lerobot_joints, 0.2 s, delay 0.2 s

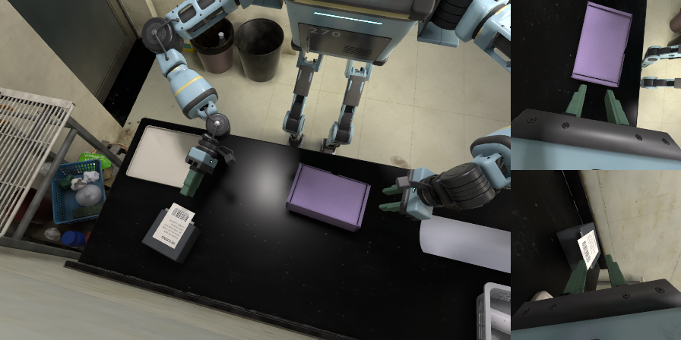R joints 91 54 -91 106 -14 -62 13, 649 -317 117, 95 -17 -26, 25 -5 97, 35. L joints 125 50 -102 94 114 -67 -57, 542 213 169, -2 -43 -90, -100 7 -1, 35. Torso joints 388. Base. Camera 845 -9 941, -35 -16 -92, -28 96 -5
{"right_j1.pos": 90.8, "right_j2.pos": 54.2, "right_j3.pos": -90.7, "right_j4.pos": 105.6, "right_j5.pos": -14.4, "right_j6.pos": -62.1, "right_j7.pos": 12.5, "right_grip.pos": 32, "left_j1.pos": 124.7, "left_j2.pos": 50.0, "left_j3.pos": -101.9, "left_j4.pos": 93.7, "left_j5.pos": 114.5, "left_j6.pos": -67.1, "left_j7.pos": -56.7, "left_grip.pos": 32, "t1.pos": 388.4, "forward.pos": 0.0, "left.pos": 0.0, "turn_left.pos": 0.0}

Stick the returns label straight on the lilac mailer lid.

{"right_j1.pos": 88.7, "right_j2.pos": 49.8, "right_j3.pos": -90.0, "right_j4.pos": 95.1, "right_j5.pos": -16.7, "right_j6.pos": -56.3, "right_j7.pos": 15.5, "right_grip.pos": 32, "left_j1.pos": 125.4, "left_j2.pos": 49.9, "left_j3.pos": -103.2, "left_j4.pos": 93.7, "left_j5.pos": 115.1, "left_j6.pos": -66.5, "left_j7.pos": -57.0, "left_grip.pos": 32, "t1.pos": 389.2, "forward.pos": 0.0, "left.pos": 0.0, "turn_left.pos": 0.0}
